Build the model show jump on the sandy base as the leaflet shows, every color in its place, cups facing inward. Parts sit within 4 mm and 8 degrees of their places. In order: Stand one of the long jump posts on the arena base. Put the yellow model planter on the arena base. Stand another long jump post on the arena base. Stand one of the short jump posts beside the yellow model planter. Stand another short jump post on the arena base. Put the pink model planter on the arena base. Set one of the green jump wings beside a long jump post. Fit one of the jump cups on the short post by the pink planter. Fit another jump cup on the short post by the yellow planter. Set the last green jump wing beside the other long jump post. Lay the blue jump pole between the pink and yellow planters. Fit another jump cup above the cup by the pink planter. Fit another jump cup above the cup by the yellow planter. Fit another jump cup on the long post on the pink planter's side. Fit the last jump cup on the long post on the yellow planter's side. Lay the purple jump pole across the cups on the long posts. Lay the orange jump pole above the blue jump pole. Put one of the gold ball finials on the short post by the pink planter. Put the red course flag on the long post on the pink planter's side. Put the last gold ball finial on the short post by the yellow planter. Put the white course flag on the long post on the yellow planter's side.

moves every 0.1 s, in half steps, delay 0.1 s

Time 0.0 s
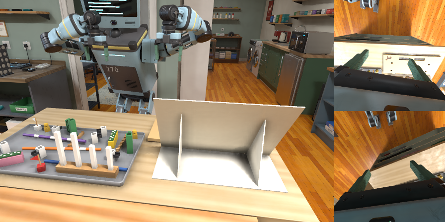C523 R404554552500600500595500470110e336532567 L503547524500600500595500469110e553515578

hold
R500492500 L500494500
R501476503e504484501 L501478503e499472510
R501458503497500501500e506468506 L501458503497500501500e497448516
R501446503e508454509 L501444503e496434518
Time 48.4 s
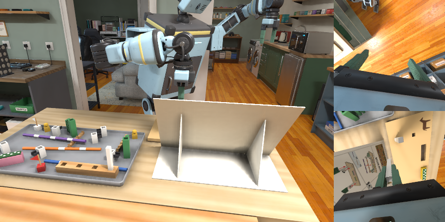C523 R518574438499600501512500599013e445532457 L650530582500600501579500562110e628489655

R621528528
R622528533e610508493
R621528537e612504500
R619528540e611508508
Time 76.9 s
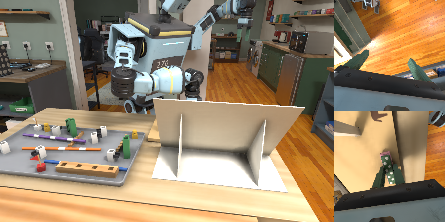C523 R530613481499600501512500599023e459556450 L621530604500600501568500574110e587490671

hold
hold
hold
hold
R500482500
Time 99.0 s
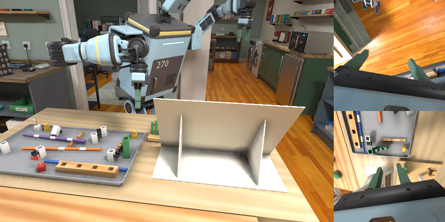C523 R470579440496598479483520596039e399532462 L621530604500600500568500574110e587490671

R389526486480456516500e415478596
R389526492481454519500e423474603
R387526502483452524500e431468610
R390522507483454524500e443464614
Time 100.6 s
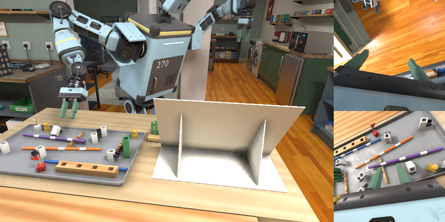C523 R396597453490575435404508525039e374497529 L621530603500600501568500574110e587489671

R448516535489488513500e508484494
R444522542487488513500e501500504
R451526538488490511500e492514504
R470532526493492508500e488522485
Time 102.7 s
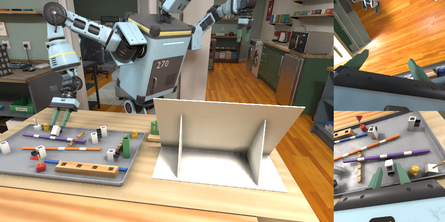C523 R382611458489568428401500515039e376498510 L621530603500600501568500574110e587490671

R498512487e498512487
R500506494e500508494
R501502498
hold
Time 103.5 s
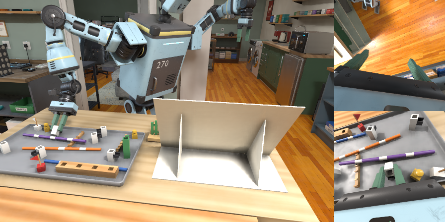C523 R381614455489568428401501515022e376500506 L621530604500600501568500574110e587490671

hold
hold
R500484500502502501500
R501470496503506499500
R506472487503518497500
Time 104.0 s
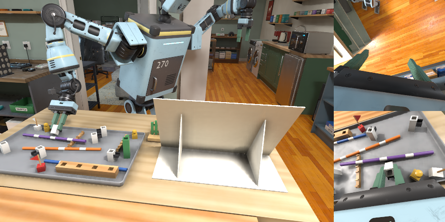C523 R381611455488569429401500517022e376499507 L621530603500600501568500574110e587490671

R511480479503528497500
R517484474505536497500
R518484472506542496500
R518484472506544496500
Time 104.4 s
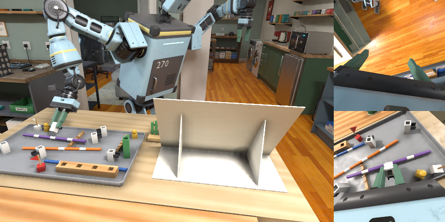C523 R384607451475572435407502538022e381494502 L621530603500600501568500574110e587489671

R517484474506544496500
R517484476506544496500
R518484477506542496500
R519484475506542496500e517500474
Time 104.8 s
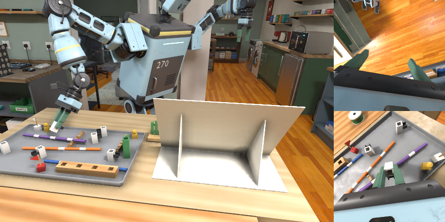C523 R388603445458575449425502566022e387491493 L621530604500600501568500574110e587489671

R519484475506542496500
R523484476506542494500
R530482479504540493500
R547480480503538491500
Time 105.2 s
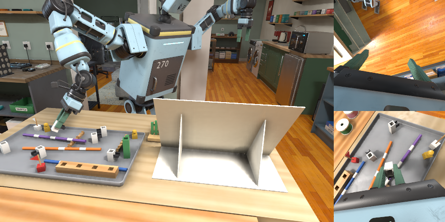C523 R392600441449578465445501583022e391491487 L621530604500600501568500574110e587490671

R561480481504534489500
R570478481504532489500e497530478
R572478482502530488500
R572478482503530486500
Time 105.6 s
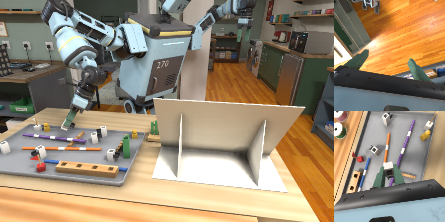C523 R406595436448583483471502596022e392495482 L621530604500600501568500574110e587490671

R570478479503530486500
R570478479502530488500
R572478480502530488500
R574478481502530488500
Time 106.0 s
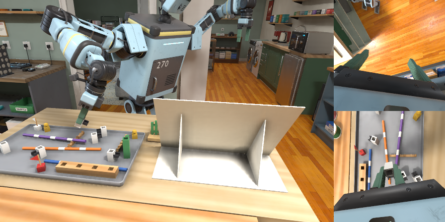C523 R421590432453588495493502600022e392504476 L621530604500600501568500574110e587490671

R573478483503528486500
R577480497501520484500
R585480512498512480500
R592480523497504478500
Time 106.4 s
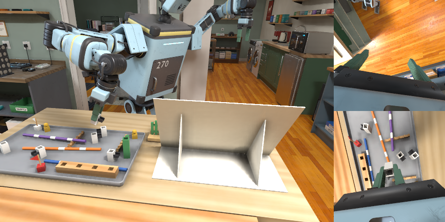C523 R438585430463593504511500599022e395516469 L621530603500600501568500574110e587490671

R592482527498500476500
R592482527498500474500
R592482527498500474500
R592482529498500474500
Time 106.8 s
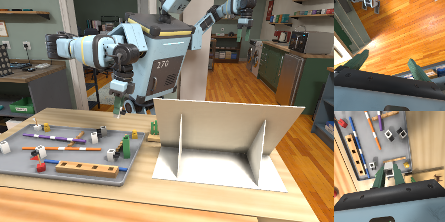C523 R458581435480598502512500599022e397526465 L621530604500600501568500574110e587490671

R593482531498500476500e536576474
R593486538498500480500e548576472
R592490546497500484500e561562470
R587498561499500491500e563542471
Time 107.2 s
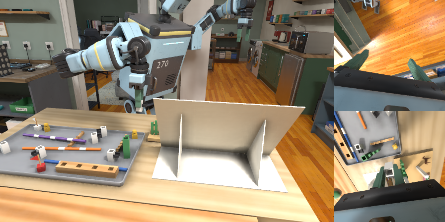C523 R477577443497600501512500599022e405542459 L621530604500600501568500574110e587489671

R581504574e572526469
R579508579e576518469
R577508579e582508471
R577506577e583498473
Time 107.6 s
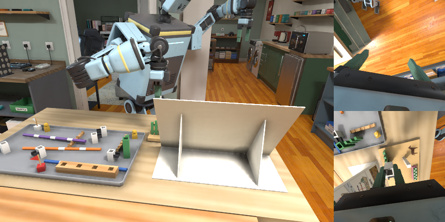C523 R493578457499600500512500599022e421549453 L621530604500600501568500574110e587489671

R569508570e577490478
R547514548e549486487
R524522523e519490494
R508518507e501494498
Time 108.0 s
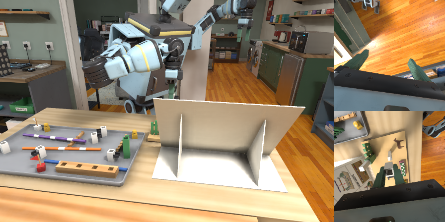C523 R507580471499600500512500599022e437547448 L621530604500600501568500574110e587489671

R501512503
R500504500501500498500
hold
hold
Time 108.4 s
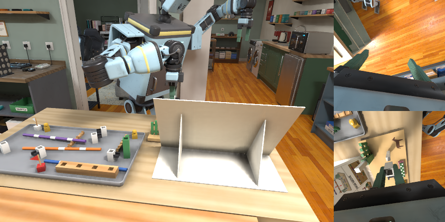C523 R507583472499600500512500599022e437546448 L621530604500600501568500574110e587489671

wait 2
R494500500
R487502502
R482506502
R483508501
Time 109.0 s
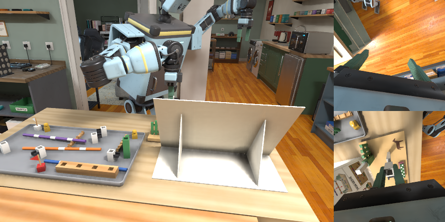C523 R505583472500600500512500599022e435546448 L621530604500600501568500574110e587489671

R487512500
R494514500
R498518499
R500520500
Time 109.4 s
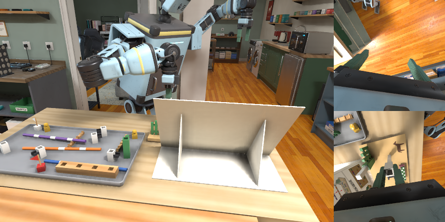C523 R503586472500600501512500599022e432547449 L621530604500600501568500574110e587489671

hold
R500504500
hold
hold
R500516500
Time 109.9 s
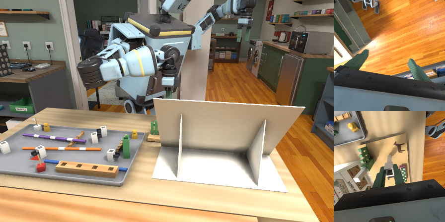C523 R503588472500600500512500599022e431547449 L621530604500600501568500574110e587489671

R500532500
R500548500
R500560500498500499500
R500566500
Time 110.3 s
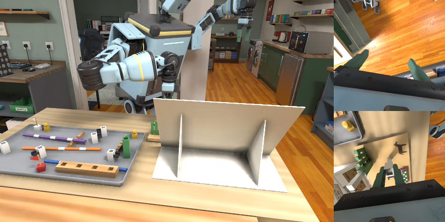C523 R503594472499600501512499599022e430550450 L621530604500600501568500574110e587489671

R500564500
R498550499
R498536499
R500520500
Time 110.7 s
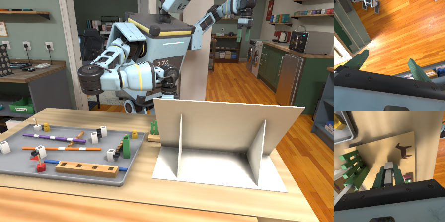C523 R503608472500600500512500599022e429554451 L621530604500600501568500574110e587489671

R500510500
hold
hold
hold
R500500500500500500517
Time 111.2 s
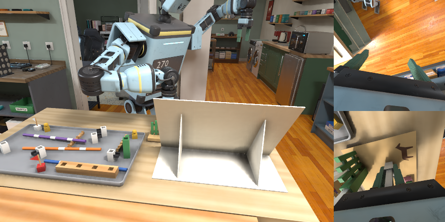C523 R503610472500600500512500599022e429555452 L621530604500600501568500574110e587489671

hold
hold
hold
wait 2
R500482500
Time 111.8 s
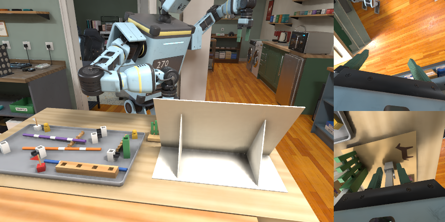C523 R503610472500600500512500599039e429555452 L621530604500600501568500574110e587489671

R500460500
R500430500
R499406497500502500500
R491390489500512500500e499454489
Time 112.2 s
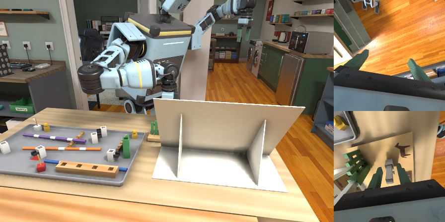C523 R503604472500600500512500599039e429553451 L621530603500600501568500574110e587489671

R480390478502522501500e487450494
R467406466502536501500e470454501
R458430456502552501500
R453458452500564500500
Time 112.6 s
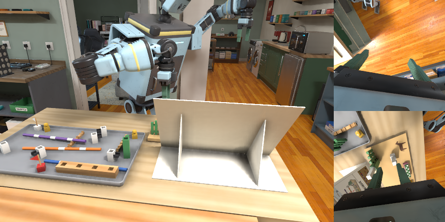C523 R499579468500600500528500596039e426543450 L621530604500600500568500574110e587489671

R453480452500570500500
R452494454500574500500
R455498457500576500500
R454504461500576500500
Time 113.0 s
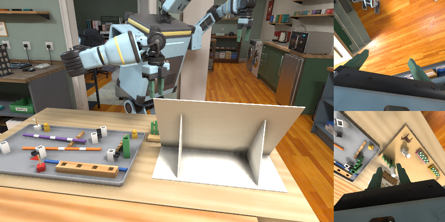C523 R489573458500600500571500570039e415538454 L621530604500600500568500574110e587490671

R453510463501576498500
R455516466501576498500
R456522468500576500500
R456524468502576501500
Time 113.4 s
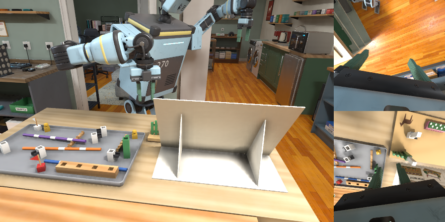C523 R480575450501600501598499521039e404534459 L621530604500600500568500574110e587490671

R454524468502576501500
R456524468500574500500
R456524468500576500500
R457524466500576500500
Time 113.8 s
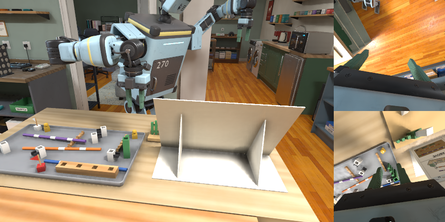C523 R470581443501600501593499465039e396530465 L621530604500600500568500574110e587490671

R457524464500574500500
R456524462500574500500
R457524458500576500500
R461526453500574500500e491502508
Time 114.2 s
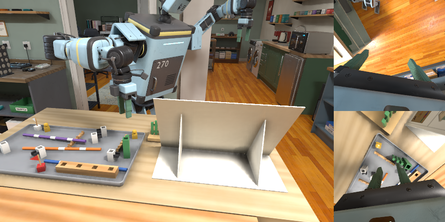C523 R462585436501600501565500424039e392526469 L621530604500600500568500574110e587490671

R467530447500570500500
R472538438500566500500
R478546433500562500500
R486546434500550500500
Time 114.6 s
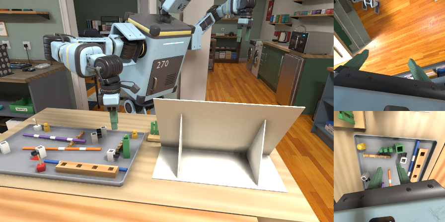C523 R454593423501600501511501401039e392528469 L621530604500600501568500574110e587490671

R496542444500536500500
R500542464500520500500
R501538485498508499500
R499526496498502499500
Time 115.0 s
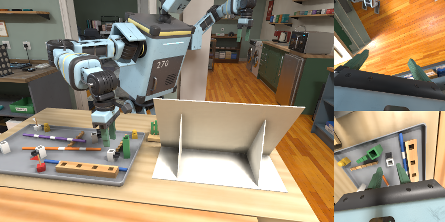C523 R452602412501600501482502402039e397532464 L621530603500600501568500574110e587490671

R500512500
hold
hold
hold
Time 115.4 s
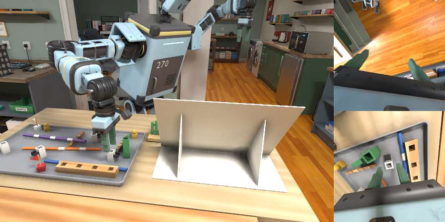C523 R452606411502600501481501402039e398533464 L621530604500600501568500574110e587490671

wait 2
R502514501501500503500
R504528501
R504536501
R500532500499500502500
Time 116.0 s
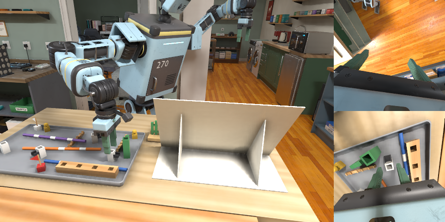C523 R453609412501600501481501402039e399534463 L621530604500600501568500574110e587490671

R500522500
R500512500
hold
hold
